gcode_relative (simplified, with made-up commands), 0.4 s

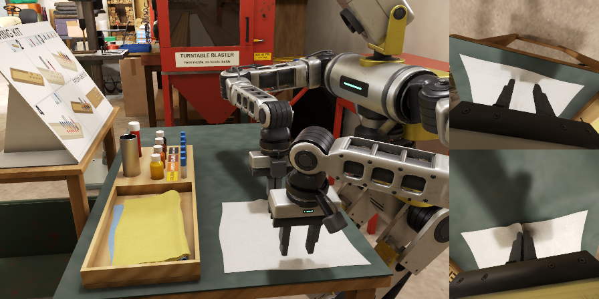R 344 80 15, 2 10 -99, -99 15 0, 2. L 380 277 35, -3 -17 -99, 99 -15 0, 38. Base. Camera 649 778 453, -24 -90 -37, -96 26 -1

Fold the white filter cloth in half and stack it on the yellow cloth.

T1 G91 G1 X0.0 Y0.0 Z0.0 A0.0 B0.0 C0.0 S0.0
T2 G91 G1 X-0.1 Y-0.9 Z-13.2 A-0.5 B-0.1 C0.0 S38.2
